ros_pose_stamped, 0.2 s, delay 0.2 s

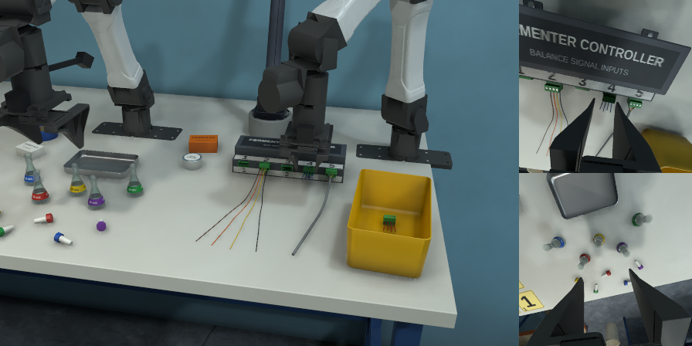R 400 -297 127, -1 2 -100, 6 100 2, 75. L 236 110 41, 1 -1 -100, -1 100 -1, 34. Camera 1212 192 528, -87 -16 -46, -18 98 1
right_pose: {position: {x: 0.3995, y: -0.2965, z: 0.1271}, orientation: {x: -0.029, y: -1.000, z: -0.011, w: 0.004}}
right_gripper: {position: 0.0750}
left_pose: {position: {x: 0.2356, y: 0.1096, z: 0.0412}, orientation: {x: -0.003, y: 1.000, z: -0.007, w: 0.006}}
left_gripper: {position: 0.0341}

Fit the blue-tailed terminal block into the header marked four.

right_pose: {position: {x: 0.3995, y: -0.2963, z: 0.1271}, orientation: {x: -0.028, y: -1.000, z: -0.011, w: 0.004}}
left_pose: {position: {x: 0.2486, y: 0.1053, z: 0.0934}, orientation: {x: -0.005, y: 1.000, z: -0.017, w: 0.019}}
